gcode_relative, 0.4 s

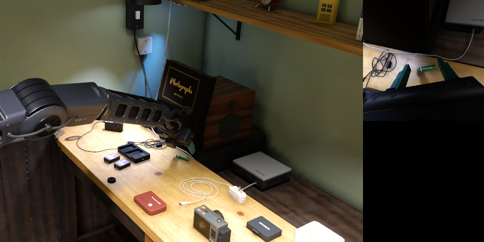R 759 883 46, 21 58 -79, 94 -34 0, 69. Camera 953 -601 799, -12 91 -40, 99 16 5

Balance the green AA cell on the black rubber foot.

G91 G1 X2.4 Y-2.4 Z-22.4 A0.0 B0.0 C0.0 S70.0
